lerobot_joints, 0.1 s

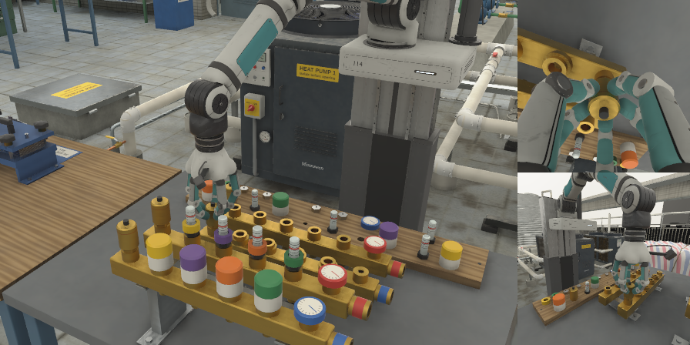R joints 14 66 61 0 53 108, 729 -166 132, 0 1 -100, -54 -84 0, 28, tips 0 -21 147, 20 -8 146, 15 17 146, -12 19 146, -21 -5 146. Torso joints 868. Base. Camera 1520 390 712, -78 -43 -45, -49 87 0
{"j1.pos": 14.2, "j2.pos": 65.8, "j3.pos": 60.7, "j4.pos": 0.5, "j5.pos": 53.5, "j6.pos": 108.1, "grip.pos": 18, "thumb_x.pos": 0.0, "thumb_y.pos": -21.2, "thumb_z.pos": 146.5, "index_x.pos": 20.2, "index_y.pos": -7.6, "index_z.pos": 146.2, "middle_x.pos": 14.5, "middle_y.pos": 17.2, "middle_z.pos": 145.9, "ring_x.pos": -11.5, "ring_y.pos": 19.4, "ring_z.pos": 146.3, "little_x.pos": -21.3, "little_y.pos": -4.8, "little_z.pos": 146.4, "t1.pos": 867.7, "forward.pos": 0.0, "left.pos": 0.0, "turn_left.pos": 0.0}

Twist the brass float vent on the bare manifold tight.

{"j1.pos": 14.2, "j2.pos": 65.6, "j3.pos": 60.9, "j4.pos": 0.4, "j5.pos": 53.3, "j6.pos": 134.6, "grip.pos": 8, "thumb_x.pos": 0.0, "thumb_y.pos": -5.9, "thumb_z.pos": 138.4, "index_x.pos": 1.4, "index_y.pos": 1.1, "index_z.pos": 134.2, "middle_x.pos": 0.6, "middle_y.pos": 1.9, "middle_z.pos": 134.8, "ring_x.pos": -1.4, "ring_y.pos": -0.1, "ring_z.pos": 134.4, "little_x.pos": 0.9, "little_y.pos": -1.9, "little_z.pos": 134.5, "t1.pos": 867.8, "forward.pos": -0.2, "left.pos": 0.2, "turn_left.pos": 0.0}
